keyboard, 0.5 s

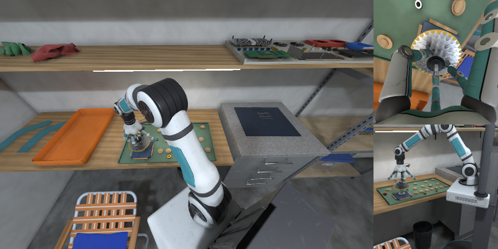R -314 632 502, 0 100 0, -50 0 -87, 56, tips 0 -35 147, 110 -36 131, 22 30 146, -21 29 147, -109 -36 132. Base. Camera 781, 0 71 71, 100 0 0

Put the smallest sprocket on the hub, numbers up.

> r10 s1 z2 thumb 0 -2 0 middle 1 1 0 ring -1 1 0 little -1 0 -1
